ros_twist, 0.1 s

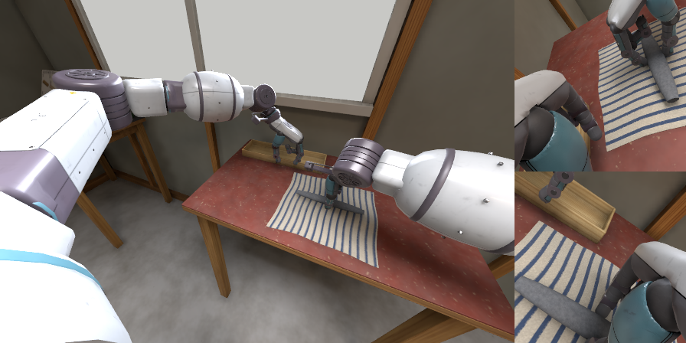R 727 108 874, -1 0 -100, 98 18 -1, 16, tips 23 32 153, 23 81 155, 9 56 78. L 796 313 919, 0 0 -100, -43 90 0, 29, tips 21 -24 153, 22 -92 154, 9 -55 93. Base. Camera 231 52 1312, 65 47 -60, 59 -81 0

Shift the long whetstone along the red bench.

right_twist: {linear: {x: 0.002, y: -0.003, z: -0.017}, angular: {x: 0.00, y: 0.00, z: 0.00}}
right_gripper: {position: 0.001}
right_thumb: {thumb_x: -0.006, thumb_y: -0.070, thumb_z: 0.017}
right_index: {index_x: -0.008, index_y: 0.064, index_z: 0.020}
right_middle: {middle_x: 0.000, middle_y: 0.000, middle_z: 0.000}
left_twist: {linear: {x: 0.001, y: -0.010, z: 0.000}, angular: {x: 0.00, y: 0.00, z: -0.04}}
left_gripper: {position: 0.029}
left_thumb: {thumb_x: 0.000, thumb_y: 0.000, thumb_z: 0.000}
left_index: {index_x: 0.000, index_y: 0.000, index_z: 0.000}
left_middle: {middle_x: 0.000, middle_y: 0.000, middle_z: 0.000}
cmd_vel: {linear: {x: 0.000, y: 0.000}, angular: {z: 0.00}}
